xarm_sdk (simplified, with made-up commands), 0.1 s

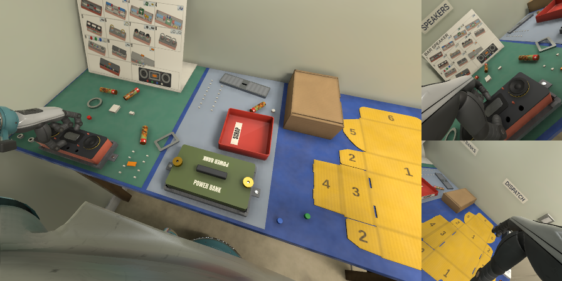R 314 -453 313, 0 0 -100, 100 0 0, 96, tips 15 -12 123, 21 106 124, 4 106 125. L 306 496 45, 1 -6 -100, -100 0 -1, 24, tips 17 -20 107, 17 -72 108, 6 -45 63. Base. Head 18 57. Camera 157 22 470, 52 17 -84, 31 -95 0
right.set_servo_cartesian([314.3, -453.0, 312.6, -179.9, -0.1, 89.9])
right.set_gripper_position(850)
right.move_thumb(15.0, -12.0, 123.1)
right.move_index(21.2, 105.6, 124.3)
right.move_middle(4.0, 106.3, 125.3)
left.set_servo_cartesian([305.8, 496.4, 44.8, -179.6, -3.4, -90.3])
left.set_gripper_position(210)
left.move_thumb(17.0, -19.7, 107.1)
left.move_index(17.1, -72.1, 108.3)
left.move_middle(6.2, -44.6, 63.0)
base.move(0.0, 0.0, 0.0)
head.move(18.1, 57.0)

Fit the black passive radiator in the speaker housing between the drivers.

right.set_servo_cartesian([314.4, -452.9, 312.6, -179.9, -0.1, 89.9])
left.set_servo_cartesian([305.8, 496.4, 52.9, -179.6, -3.4, -90.3])
left.set_gripper_position(250)
left.move_thumb(16.5, -18.0, 107.1)
left.move_index(16.0, -77.2, 107.8)
left.move_middle(6.2, -43.6, 68.5)
